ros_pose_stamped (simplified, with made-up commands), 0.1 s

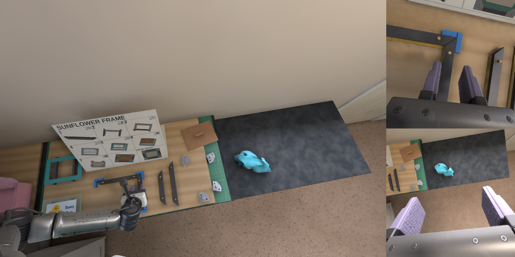R 277 -401 673, 52 12 -85, 34 -94 8, 94. L 210 267 71, 56 21 -80, 34 -94 0, 32. Base. Head 10 68. Camera 215 10 933, 36 6 -93, 17 -99 0
right_pose: {position: {x: 0.2768, y: -0.4011, z: 0.6735}, orientation: {x: -0.944, y: -0.179, z: -0.278, w: 0.009}}
right_gripper: {position: 0.0940}
left_pose: {position: {x: 0.2104, y: 0.2674, z: 0.0705}, orientation: {x: -0.934, y: -0.165, z: -0.311, w: 0.057}}
left_gripper: {position: 0.0317}
base: {forward: 0.0000, left: 0.0000, turn_left: 0.000}
head: {pan: 0.173, tilt: 1.194}

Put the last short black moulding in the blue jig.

right_pose: {position: {x: 0.2769, y: -0.4014, z: 0.6737}, orientation: {x: -0.944, y: -0.179, z: -0.278, w: 0.009}}
left_pose: {position: {x: 0.2200, y: 0.2407, z: 0.0855}, orientation: {x: -0.933, y: -0.165, z: -0.315, w: 0.057}}
left_gripper: {position: 0.0357}
base: {forward: 0.0000, left: -0.0001, turn_left: 0.000}
head: {pan: 0.170, tilt: 1.193}
